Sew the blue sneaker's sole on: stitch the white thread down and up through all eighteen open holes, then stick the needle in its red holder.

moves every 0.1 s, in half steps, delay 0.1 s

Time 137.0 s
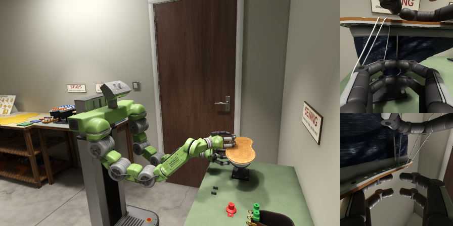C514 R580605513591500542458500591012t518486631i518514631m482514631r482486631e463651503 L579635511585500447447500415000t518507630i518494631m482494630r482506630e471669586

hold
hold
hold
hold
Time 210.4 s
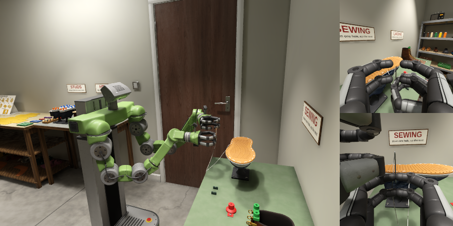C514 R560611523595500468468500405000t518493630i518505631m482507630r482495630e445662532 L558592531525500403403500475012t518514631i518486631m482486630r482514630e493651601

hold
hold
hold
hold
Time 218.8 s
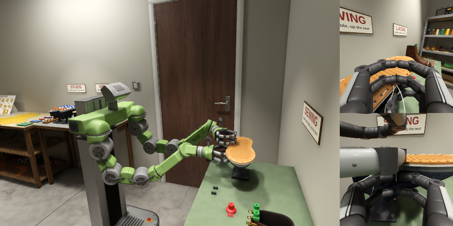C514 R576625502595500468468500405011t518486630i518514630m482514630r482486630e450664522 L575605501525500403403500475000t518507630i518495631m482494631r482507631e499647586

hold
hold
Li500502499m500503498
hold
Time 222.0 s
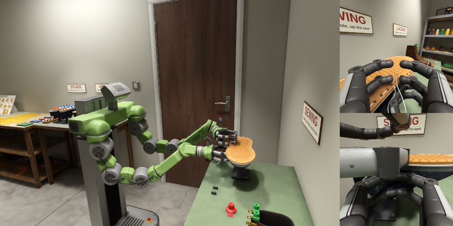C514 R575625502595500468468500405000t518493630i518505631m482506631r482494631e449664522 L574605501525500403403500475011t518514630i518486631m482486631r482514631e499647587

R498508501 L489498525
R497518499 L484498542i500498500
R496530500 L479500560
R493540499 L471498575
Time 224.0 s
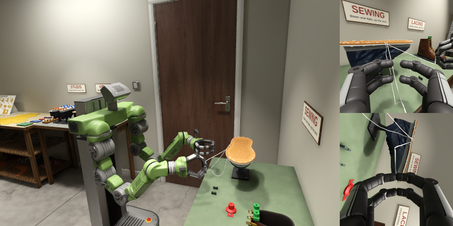C514 R539621476599500511494412548000t518493630i518505631m482506631r482494631e431674500 L551626517562500421421500438012t518514631i518486631m482487631r482514631e461678596

R534484570401486486500 L472538478500478500500
R532484569402486483500 L475532470500482500500
R528486562410486482500 L481524458500486500500
R523490549429488484500 L485514448
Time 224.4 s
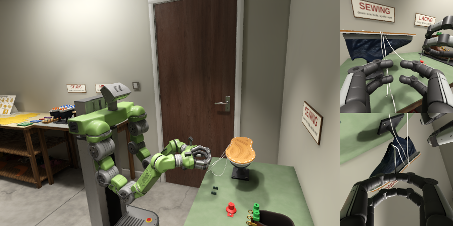C514 R546617491598500521480468593000t518493630i518505631m482506631r482494631e438673501 L545634511573500431431500427012t518514631i518486631m482487631r482514631e454681595

R516492535450492488500 L489504448500496500500
R507494519472496493500 L492500459
R502496508 L495498474
R499498503
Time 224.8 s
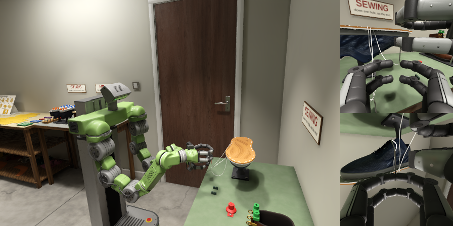C514 R549616497597500526474500597000t518493630i518505631m482506631r482494631e441673502 L543636501575500433433500425012t518514631i518486631m482487631r482514631e455680590

hold
hold
hold
hold
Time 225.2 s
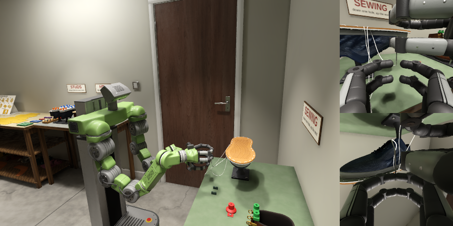C514 R549616497597500526474500597000t518493630i518505631m482506631r482494631e441673502 L543636501575500433433500425012t518514631i518486631m482487631r482514631e455680590

hold
R499500503 L501500502
R500500504 L502500504
hold
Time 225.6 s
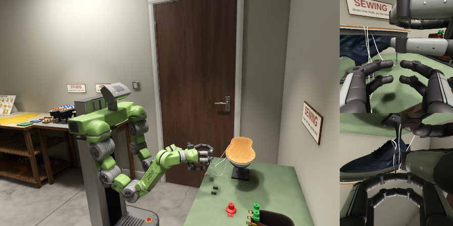C514 R549616497597500526474500597000t518493630i518505631m482506631r482494631e441673502 L544636501575500433433499425012t518514631i518486631m482487631r482514631e455680590

hold
hold
L505500496501500497500
L513500490
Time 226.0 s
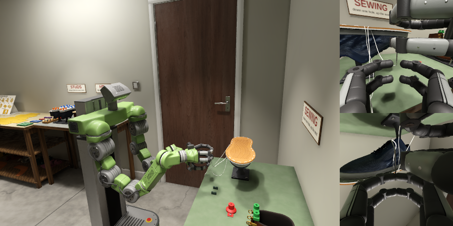C514 R549616497597500526474500597000t518493630i518505631m482506631r482494631e441673502 L544636500575500433433500425012t518514631i518486631m482487631r482514631e456680590

R498498501 L520500482501500497500
L525502478501500497500
L521500484
L511498491
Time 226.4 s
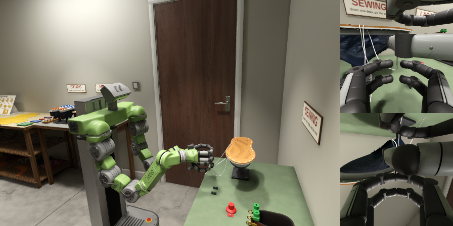C514 R549616497597500526474499597000t518493630i518505631m482506631r482494631e441673502 L550636496575499433433502425012t518514631i518486631m482487631r482514631e459678586

hold
hold
Lt500497500i500503500m500503500r500497500
Lt500494500i500505500m500505500r500495500
Li500505500m500505500r500495500
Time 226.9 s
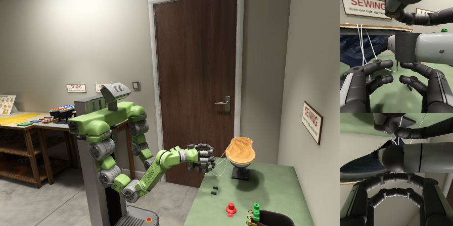C514 R549616497597500526474500597000t518493630i518505631m482506631r482494631e441673502 L550636496575499433433502425007t518511631i518488631m482489631r482512631e460678586

Lt500496500i500505500m500505500r500495500
Lt500496500i500505500m500505500r500495500
Lt500500499i500501499m500501499r500499499
Lt500499497i500503497m500503497r500497497
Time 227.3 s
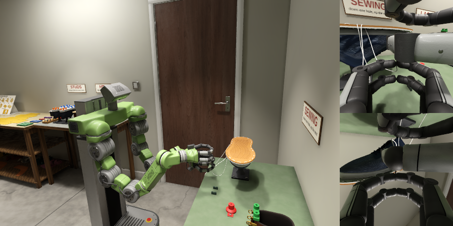C514 R549616497597500526474499597000t518493630i518505631m482506631r482494631e441673502 L550636496575499433433502425000t518508632i518492631m482493631r482507631e460678586

Lt500498497i500504496m500504496r500496496
Lt500497498i500505497m500505497r500495497
Lm500504498r500496498
L497498503i500503499
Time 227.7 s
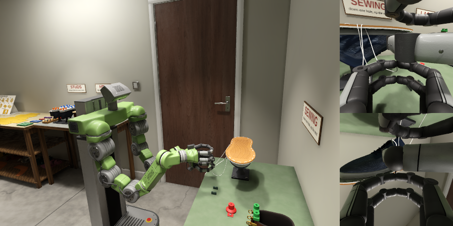C514 R549616497597500526474499597000t518493630i518505631m482506631r482494631e441673502 L550636496575499433433502425000t518508630i518494629m482494629r482507629e460678586

hold
Ri500496497m500495497r500505497 L497498503
Rt500501499i500498499m500498499r500502499
Rt500499500i500501500m500501500r500499500 Li500503499
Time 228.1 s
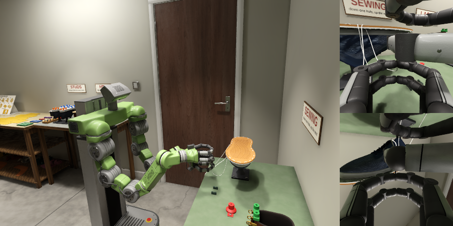C514 R549616497597500526474500597000t518493630i518505631m482506631r482494631e441673502 L550636496575499433433502425000t518507629i518494629m482494629r482507629e459678586

Rt500498500m500501500r500499500 Lt500498500
Rt500497500i500503500m500502500r500498500
Rt500496500i500505500m500504499r500495499
Rt500494500i500508500m500507499r500493499 Li500504498m500504499r500495499
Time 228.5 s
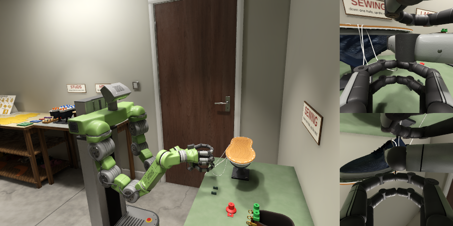C514 R549616497597500526474499597001t518490630i518507631m482508632r482492632e441673502 L550636496575499433433502425000t518506630i518494630m482494629r482507629e459678586

Rt500496500i500506500
Rr500497500 Lm500505498r500495498
Rm500501500
hold
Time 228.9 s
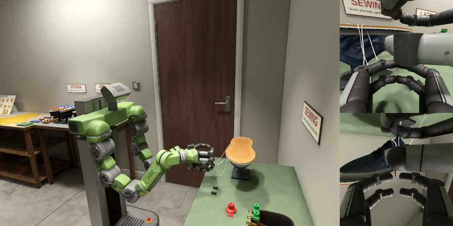C514 R549616497597500526474499597012t518486630i518514631m482514631r482486631e441673502 L550636496575499433433502425000t518506630i518494630m482494630r482506630e459678586

R491498500
R488492497 L504500500
R497476495 L520498495
R515458495 L540496491
R546448499 L562496487499500503500
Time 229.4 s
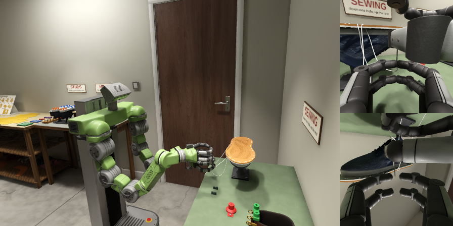C514 R549612496597500526474499597012t518486630i518514631m482514631r482486631e443670501 L554636495575499433433502425000t518506630i518494630m482494630r482506630e462677584

R568446504 L575496490
R576462511 L572496504
R574484517 L562496520498500501500
R565498521 L541496527
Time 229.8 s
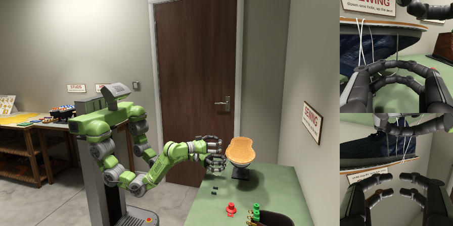C514 R565604498596500527473499596012t518486630i518514631m482514631r482486631e454660500 L569636495574500433433500426000t518506630i518494630m482494630r482506630e471672581

R552502518 L526496528
R534504511 L511498519
R519504507 L502498510
hold
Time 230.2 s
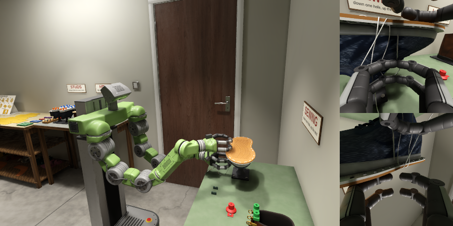C514 R574605500596500526474500596012t518486630i518514631m482514631r482486631e459657501 L573636499574500433433500426000t518506630i518494630m482494630r482506630e473672583

hold
hold
hold
hold
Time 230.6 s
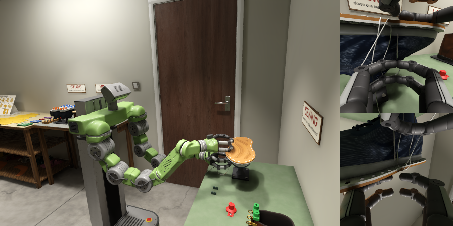C514 R574605500597500526474500597012t518486630i518514631m482514631r482486631e459657502 L573636499575500433433500425000t518506630i518494630m482494630r482506630e473672583

hold
hold
hold
hold
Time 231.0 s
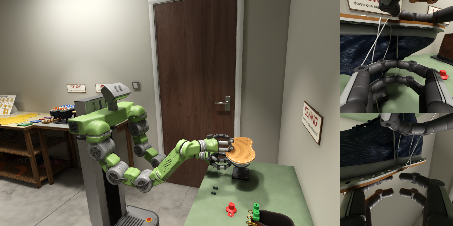C514 R574605500597500526474500597012t518486630i518514631m482514631r482486631e459657502 L573635499575500433433500425000t518506630i518494630m482494630r482506630e473672583

hold
hold
hold
Rt500501501
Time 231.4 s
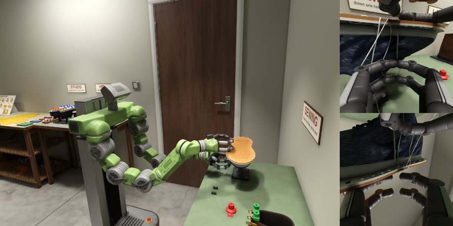C514 R574605500597500526474500597012t518486630i518514631m482514631r482486631e459657502 L573635499575500433433500425000t518506630i518494630m482494630r482506630e473672583

R498498501
hold
hold
R498498501 L500494500
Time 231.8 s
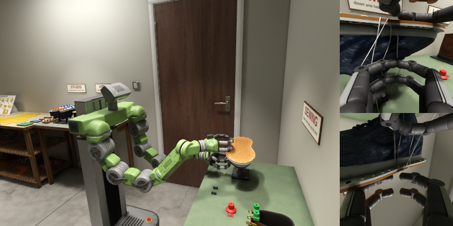C514 R574605500597500526474500597011t518487631i518514631m482514631r482486631e459657501 L573635499575500433433500425000t518506630i518494630m482494630r482506630e473672583

Rt500500499 L500490500
R497498499 L500486500
L498480501
Rt500499500 L498472501
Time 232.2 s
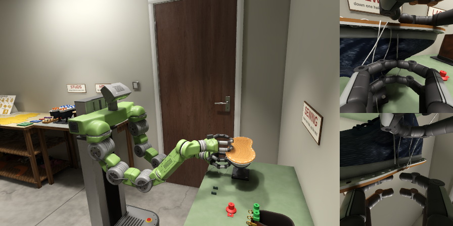C514 R574605500597500526474500597011t518487630i518514631m482514631r482486631e459657501 L573633499575500433433500425000t518506630i518494630m482494630r482506630e474671582

L498466501
L498464501
L499466503
L499474503
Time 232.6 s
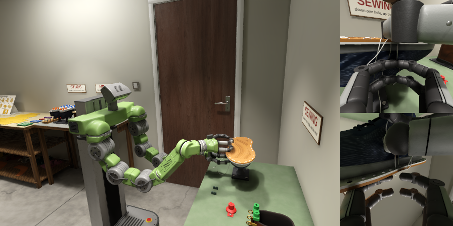C514 R574605500597500526474500597012t518486631i518514631m482514631r482486631e459657501 L573626499575500433433500425000t518506630i518494630m482494630r482506630e476668581

L498482501
hold
hold
hold
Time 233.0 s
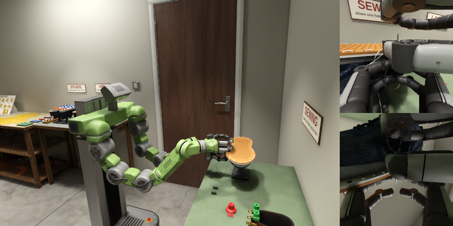C514 R574605500597500526474500597012t518486631i518514631m482514631r482486631e459657501 L573624499575500433433500425000t518506630i518494630m482494630r482506630e476667580

hold
hold
hold
hold
